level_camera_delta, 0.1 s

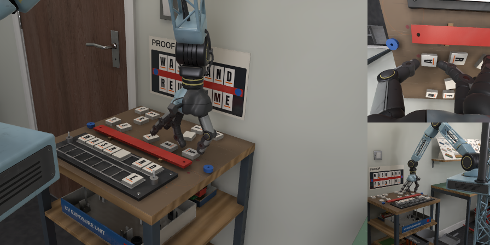R 33 483 964, 1 100 0, -77 1 63, 44, tips 0 -35 176, 30 125 157, 0 33 178, -30 124 157. Base. Camera 524, 1 40 92, 100 -2 0

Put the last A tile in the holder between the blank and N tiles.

R500513501500500500503t500498500i500500500m500501500r500500500 B500500500
